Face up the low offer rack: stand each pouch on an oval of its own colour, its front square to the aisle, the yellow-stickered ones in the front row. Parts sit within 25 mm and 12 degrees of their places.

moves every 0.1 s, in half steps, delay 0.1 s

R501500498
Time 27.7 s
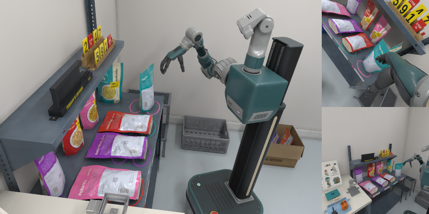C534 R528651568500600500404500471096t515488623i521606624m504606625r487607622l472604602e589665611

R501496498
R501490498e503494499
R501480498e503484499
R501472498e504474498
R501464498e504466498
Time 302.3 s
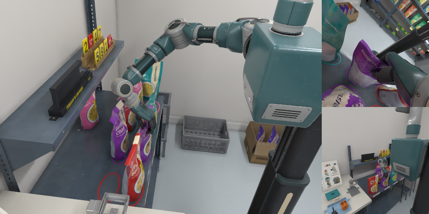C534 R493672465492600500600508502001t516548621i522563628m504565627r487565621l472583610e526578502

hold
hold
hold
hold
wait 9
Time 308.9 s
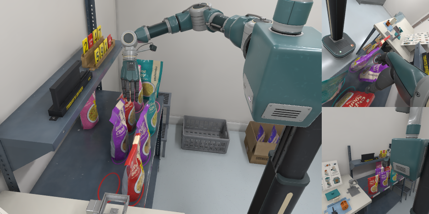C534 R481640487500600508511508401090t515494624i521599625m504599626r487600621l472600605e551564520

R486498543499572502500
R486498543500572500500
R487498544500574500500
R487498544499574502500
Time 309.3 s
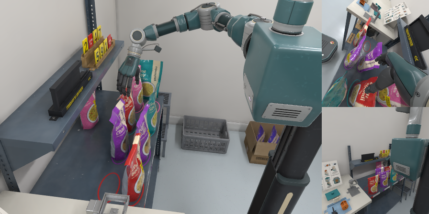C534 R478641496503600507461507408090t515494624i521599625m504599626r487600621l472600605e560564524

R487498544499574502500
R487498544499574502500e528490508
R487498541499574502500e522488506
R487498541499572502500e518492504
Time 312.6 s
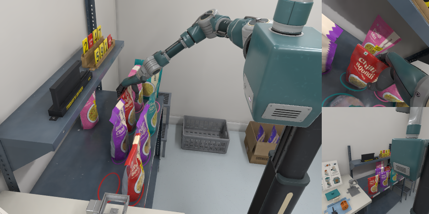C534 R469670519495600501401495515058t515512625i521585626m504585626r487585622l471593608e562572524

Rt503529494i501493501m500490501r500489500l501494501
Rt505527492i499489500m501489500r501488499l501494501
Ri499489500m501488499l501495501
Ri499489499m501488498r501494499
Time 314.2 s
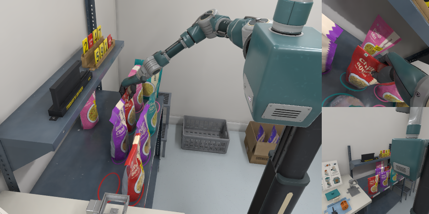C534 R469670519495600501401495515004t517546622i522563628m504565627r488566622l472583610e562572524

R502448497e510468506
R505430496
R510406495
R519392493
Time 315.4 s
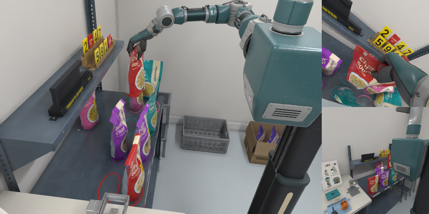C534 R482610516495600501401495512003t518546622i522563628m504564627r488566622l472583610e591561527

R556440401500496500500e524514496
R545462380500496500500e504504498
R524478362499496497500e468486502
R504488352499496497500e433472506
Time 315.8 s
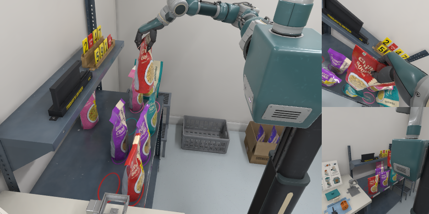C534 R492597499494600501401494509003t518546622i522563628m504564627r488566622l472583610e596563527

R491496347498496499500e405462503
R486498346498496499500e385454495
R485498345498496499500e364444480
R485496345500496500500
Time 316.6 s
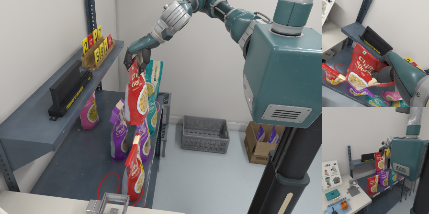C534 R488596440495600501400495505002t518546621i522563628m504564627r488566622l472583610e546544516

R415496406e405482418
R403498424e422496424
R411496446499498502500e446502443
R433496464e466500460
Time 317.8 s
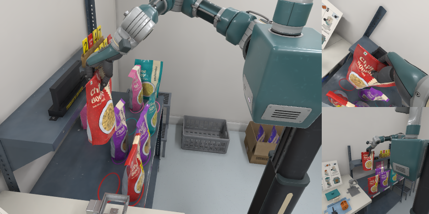C534 R462596416495600500400495503002t518546621i522563628m504563627r488566622l472583610e519540493

hold
hold
hold
hold
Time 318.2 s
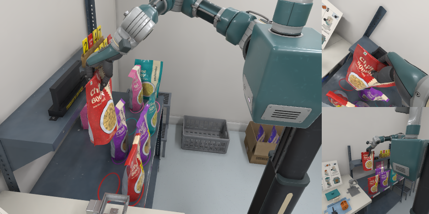C534 R462596416495600500400495503002t518546621i522563628m504563627r488566622l472583610e519540493

hold
hold
hold
hold
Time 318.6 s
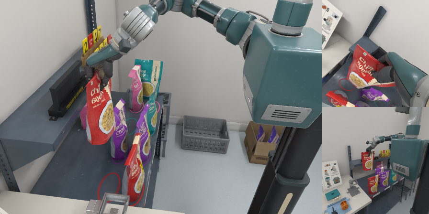C534 R462596416495600500400495503002t518546621i522563628m504563627r488566622l472583610e519540493

hold
hold
hold
hold
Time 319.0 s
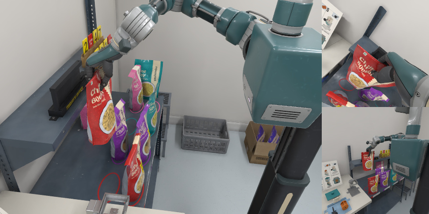C534 R462596416495600500400495503002t518547621i522563628m504563627r488566622l472583610e519540493

hold
hold
hold
hold
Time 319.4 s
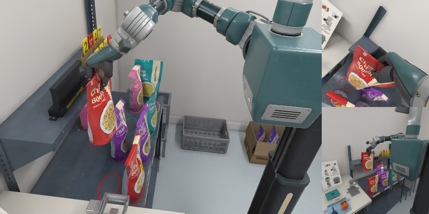C534 R462596416495600500400495503002t518547621i522563628m504563627r488566622l472583610e519540493

hold
hold
hold
hold
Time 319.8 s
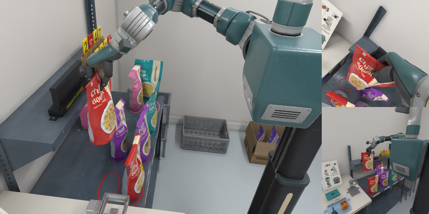C534 R462596416495600500400495503001t518547621i522563628m504563627r488566622l472583610e519540493

hold
Rt501511495
hold
hold
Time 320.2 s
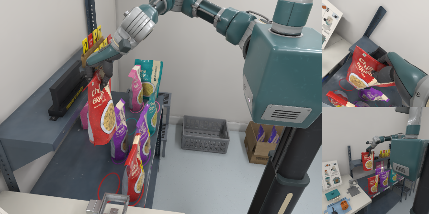C534 R462596416495600500400495503001t518547621i522563628m504563627r488566622l472583610e519540493

hold
hold
hold
R501510498500494500500
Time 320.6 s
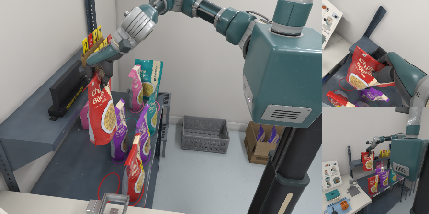C534 R462596416495600500400495503001t517547621i522563628m504563627r488566622l472583610e519540493

R499528497499488502500
R498556499499486502500
R498578499500488500500
R499598497500492500500e490554501
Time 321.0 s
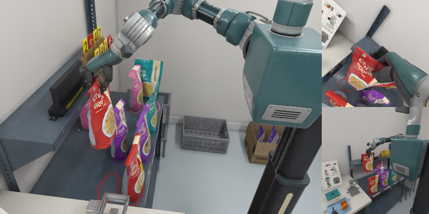C534 R462602416495600500400495497001t517547621i522563628m504563627r488566622l472583610e519544495

R500610496500496500500e487556494
R502616497e489560495
R503616499e490568494
R503616499
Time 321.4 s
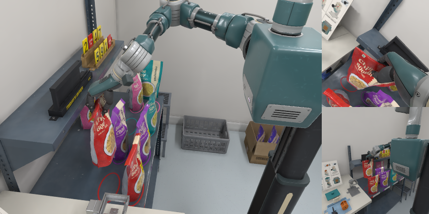C534 R461623415495600500400495493001t517547621i522563628m504563626r488566622l472583610e517555494

R503616499e492568486
R504612498e493564481
R503604499502500501500
R503586499
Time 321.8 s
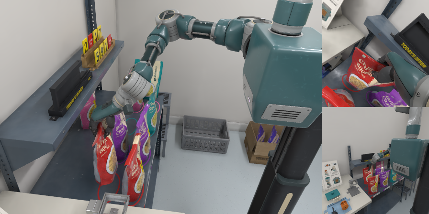C534 R461647415495600499400495493001t517547621i522563628m504563626r488566622l472583610e515569491

R503564499
R503542499
R504532498
R502526497e498512492
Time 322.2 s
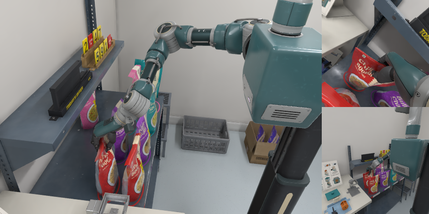C534 R462662415495600500400495493001t517547621i522563628m504563626r488566622l472583610e515579489

R501524498
R501522498
R503522499
R503518499
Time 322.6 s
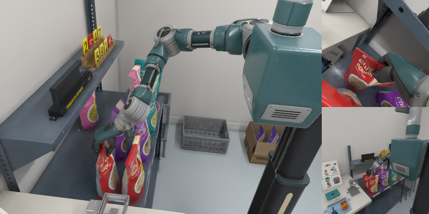C534 R461667415495600499400495493001t517547621i522563628m504563626r488566622l472583610e515582487

R503512499
hold
R501504498
R501502498
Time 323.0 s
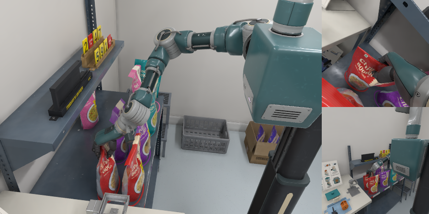C534 R461670415495600499400495493001t516547621i522562627m504563626r488566622l472583610e516583487

hold
hold
hold
hold
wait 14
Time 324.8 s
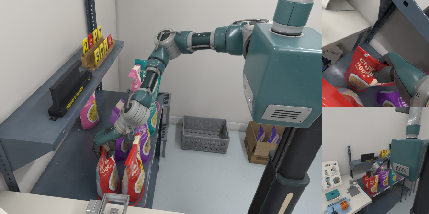C534 R461670415495600499400495493001t516547621i522562627m504564627r488566622l472583610e516584487

hold
hold
hold
hold
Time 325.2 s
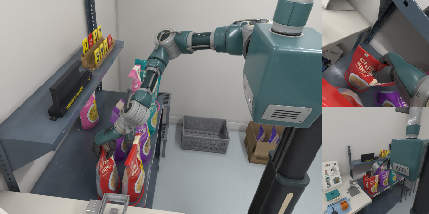C534 R461670415495600499400495493001t516547621i522563628m504564627r488566622l472583610e516584487

hold
hold
hold
hold
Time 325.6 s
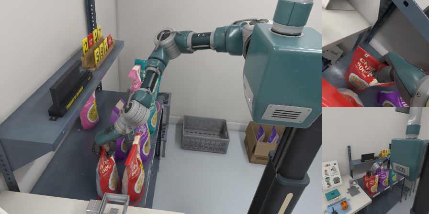C534 R461670415495600499400495493001t516547621i522563628m504564627r488566622l472583610e516584487

hold
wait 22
Rt499481504i499499497m500498498r500498500l500483500
Rt498471504i499506497m501504498r500503500l500488500
R499500497t499464502i499513496m501512498r500509500l501498499
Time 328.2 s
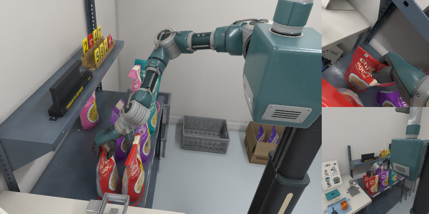C534 R461670415495600499400495493008t516539623i521561626m504563625r488565622l472574610e516584487

R499498497t500471499i500518499m500516500r500511500l501511499
R498490496t500484499i500517501m500517500r500513500l500515500
R497480498t500490500i500516502m500517501r500515500l500516499
R497470498t500490501i500515501m500517501r500518500l500515497
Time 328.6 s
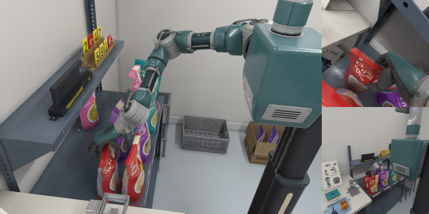C534 R461669415495600499400495493061t515506624i521583625m504582625r488579622l472585610e515583487

R501468498t500489500i500514500m500515500r500518500l500511496e495476504
R502476497t500493500l500507497
hold
R501498498m500501500
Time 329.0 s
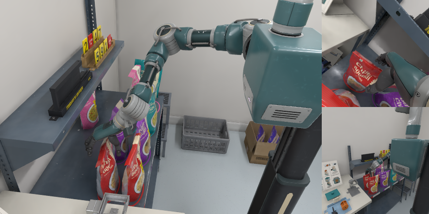C534 R461665415495600499400495493089t515495624i521599625m504599625r488599622l472599605e515580487

hold
hold
hold
hold
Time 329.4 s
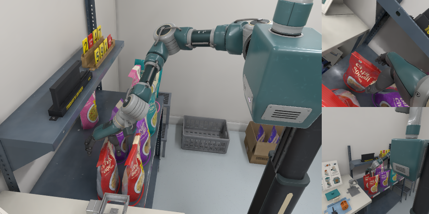C534 R460664415495600499400495493090t515494624i521599625m504600625r488600622l472600605e515579487

hold
hold
hold
hold
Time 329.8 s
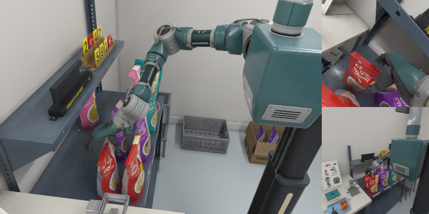C534 R460664415495600499400495493090t515494624i521599625m504600625r488600622l472600605e515579487

hold
hold
hold
hold
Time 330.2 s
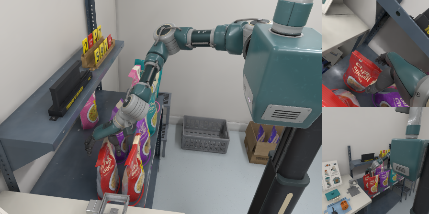C534 R460664415495600499400495493090t515494624i521599625m504600625r488600622l472600605e515579487

hold
hold
hold
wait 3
R501474498t500496500i500504500m500504500r500505500l500503499
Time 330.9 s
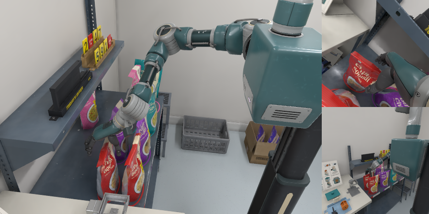C534 R460664415495600499400495493090t515494624i521599625m504600625r488600622l472600605e515579487

R502446497t500493499i500506499m500507500r500507500l500505497
R500412496i500505499
R502398497e499438513
R500404496e501438514
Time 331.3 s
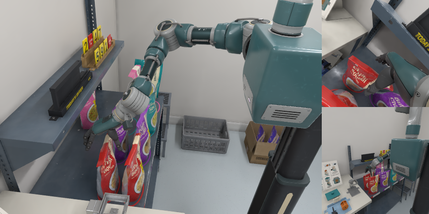C534 R461655415495600499400495493096t515488623i521604625m504606625r487606622l473602603e515575490

R502426497l499502499e500452507
R504460498
R501482498
hold
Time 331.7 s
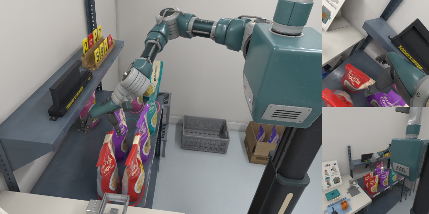C534 R461640415495600500400495493096t515488623i521606624m504606625r487606622l472604603e515565492

hold
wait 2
B500499500
B500496500
B500489500
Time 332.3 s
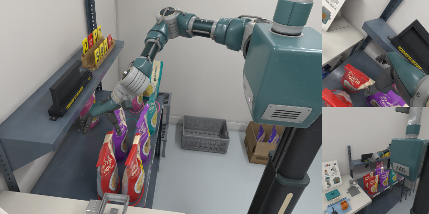C534 R460640415495600500400495493096t515488623i521606624m504606625r487606622l472604602e515565492

B500481501
B500473501
B500466501
B499459500
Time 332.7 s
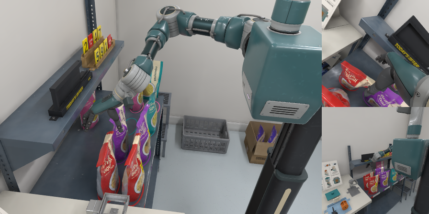C534 R461640421495600500400495492096t515488623i521606624m504606625r487606622l472604602e516565498

B499454501
B499449501
B500446502
B500443502
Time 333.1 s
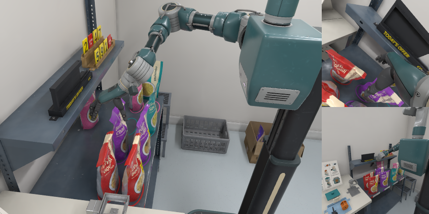C534 R463640439495600500400495492096t515488623i521606624m504606625r487606622l472604602e518565516

B500442502
B500442501
B500443501
B500445501
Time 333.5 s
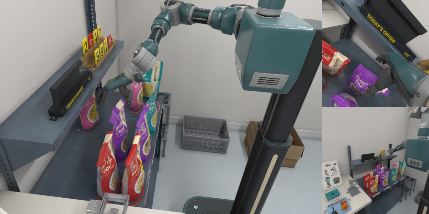C534 R465640458495600500400495492096t515488623i521606624m504606625r487606622l472604602e519565538

B499448502
B499453502
B500459501
B500465501
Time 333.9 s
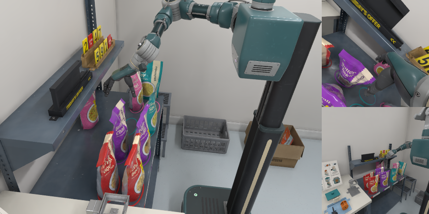C534 R468640482495600500400495491096t515488623i521606624m504606625r487606622l472604602e521565559

B500471500
B500479501
B500487500
hold
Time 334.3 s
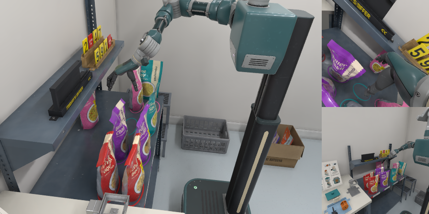C534 R469640494495600500401495491096t515488623i521606624m504606625r487606622l472604602e522565571

hold
hold
hold
hold
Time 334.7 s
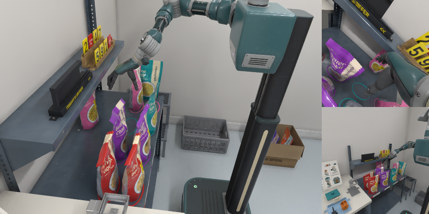C534 R469640494495600500401495491096t515488623i521606624m504606625r487606622l472604602e522565572

hold
hold
hold
R504498500500502500500i500501500m500501500r500501499l500501499
R513496517500512504500t500492496i500508496m500506496r500507496l500506496
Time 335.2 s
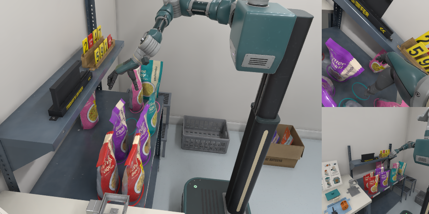C534 R469640495495600500401495491096t515488623i521606624m504606625r487606622l472604602e522565572

R520494536501524510500t500488494i500510494m500512493r500511493l501508494
R526500553502534515500t501485491i500516490m500514490r500512492l500512491
R520512559504538521500t501484488i500520485m500517487r500513491l498513488
R501542552504530524500t497488490i500514489m500513490r500514489l496514486e513540510
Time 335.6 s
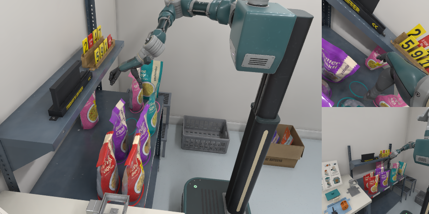C534 R471639501489599501401489505096t515476617i521615620m504618618r487617615l473611597e525567576

R477566538507518528500t499493494i500509492e501548491
R456578522507508530500e495558478
R446574516508504533500t501498497l500502498e495562474
R441554513509500539500e494556471
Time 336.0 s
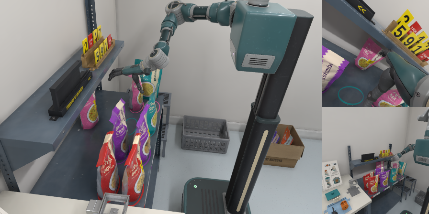C534 R467650510471596506406471519096t514465608i521630608m504630609r487630605l469625584e526576575

R438536513510500541500e494548471
R435518514509500536500e493536472
R433510513507500528500e494526475
R432506512504500521500e491514476
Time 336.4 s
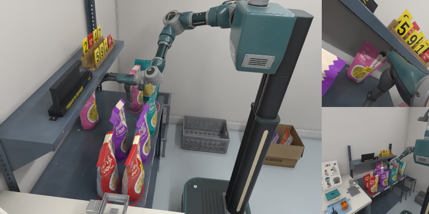C534 R453658513448585511417447517096t515464606i521630607m504630609r487631604l469625583e525586569

R433506513502500515500e490512475
R433504513503500511500e488510474
R435504514503500511500e489512472
R439504512503500511500
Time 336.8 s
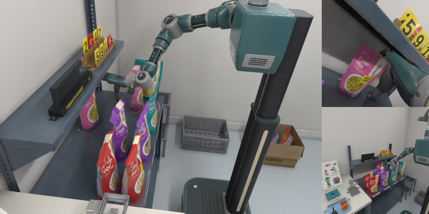C534 R439659516439578513424438516096t515464606i521630607m504630608r487631604l469625583e523589564

R443504512502500508500
R455502508501500506500
R468502506501500506500
R485500502
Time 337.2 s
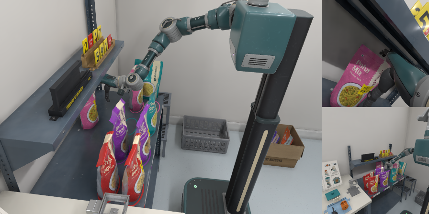C534 R427660519435574514427433515096t515464606i521630607m504630608r487631604l469625583e521591559

hold
R501498498
hold
hold
hold
